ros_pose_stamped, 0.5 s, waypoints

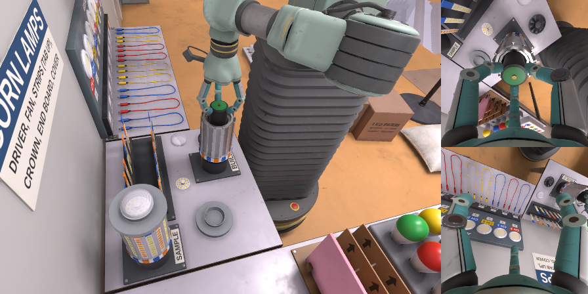R 522 -22 1239, 0 0 -100, 0 100 0, 142, tips 0 -82 147, 71 41 147, -71 41 147. L 377 296 1016, 0 0 -100, 1 -100 0, 42, tips 0 28 146, 26 -15 146, -25 -15 146. Base. Camera 450 822 1449, -11 -66 -75, -99 9 7
right_pose: {position: {x: 0.5216, y: -0.0217, z: 1.2391}, orientation: {x: 0.000, y: -1.000, z: 0.001, w: 0.001}}
right_gripper: {position: 0.1421}
right_thumb: {thumb_x: 0.0000, thumb_y: -0.0818, thumb_z: 0.1467}
right_index: {index_x: 0.0707, index_y: 0.0408, index_z: 0.1467}
right_middle: {middle_x: -0.0707, middle_y: 0.0408, middle_z: 0.1467}
left_pose: {position: {x: 0.3768, y: 0.2959, z: 1.0156}, orientation: {x: 1.000, y: 0.005, z: -0.001, w: 0.000}}
left_gripper: {position: 0.0422}
left_thumb: {thumb_x: 0.0000, thumb_y: 0.0284, thumb_z: 0.1463}
left_index: {index_x: 0.0256, index_y: -0.0151, index_z: 0.1461}
left_middle: {middle_x: -0.0253, middle_y: -0.0147, middle_z: 0.1460}
base: {forward: 0.0000, left: 0.0000, turn_left: 0.000}

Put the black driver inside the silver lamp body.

right_pose: {position: {x: 0.5216, y: -0.0221, z: 1.2388}, orientation: {x: 0.000, y: -1.000, z: 0.000, w: 0.001}}
left_pose: {position: {x: 0.3761, y: 0.2955, z: 0.9899}, orientation: {x: 1.000, y: 0.005, z: 0.000, w: 0.001}}
left_gripper: {position: 0.0276}
left_thumb: {thumb_x: 0.0000, thumb_y: 0.0066, thumb_z: 0.1367}
left_index: {index_x: 0.0002, index_y: 0.0008, index_z: 0.1326}
left_middle: {middle_x: -0.0005, middle_y: 0.0013, middle_z: 0.1325}
base: {forward: 0.0001, left: 0.0001, turn_left: 0.000}
